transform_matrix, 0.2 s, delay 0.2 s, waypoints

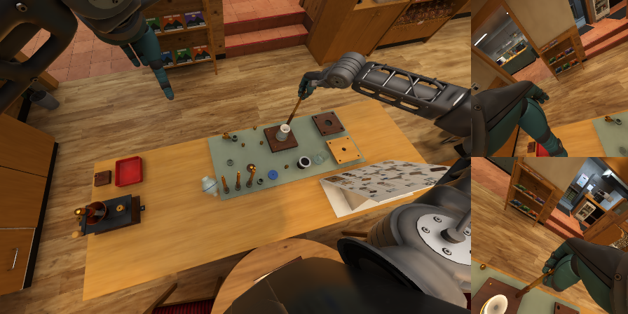R 496 -543 272, -1 1 -100, 92 -39 -1, 3, tips 15 37 124, 24 56 126, 6 56 126, -10 43 56. L 532 -39 564, 0 0 -100, -100 0 0, 96, tips 15 12 123, 21 -106 124, 4 -106 125, -13 -107 122. Head -31 67. Camera 210 -30 794, 33 -20 -92, -52 -86 0
right matrix: 0.392 0.920 -0.010 0.496 0.920 -0.392 0.009 -0.543 0.005 -0.012 -1.000 0.272; gripper: 0.003; thumb: 0.015 0.037 0.124; index: 0.024 0.056 0.126; middle: 0.006 0.056 0.126; ring: -0.010 0.043 0.056
left matrix: 0.001 -1.000 0.000 0.532 -1.000 -0.001 0.000 -0.039 0.000 0.000 -1.000 0.564; gripper: 0.096; thumb: 0.015 0.012 0.123; index: 0.021 -0.106 0.124; middle: 0.004 -0.106 0.125; ring: -0.013 -0.107 0.122
head: -0.541 1.171

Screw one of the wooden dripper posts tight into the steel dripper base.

right matrix: 0.927 0.375 -0.005 0.495 0.375 -0.927 0.007 -0.543 -0.002 -0.009 -1.000 0.272; gripper: 0.000; thumb: 0.017 0.051 0.119; index: 0.022 0.047 0.123; middle: 0.006 0.047 0.121; ring: -0.010 0.042 0.056
left matrix: 0.007 -1.000 0.000 0.531 -1.000 -0.007 0.000 -0.039 0.000 0.000 -1.000 0.564
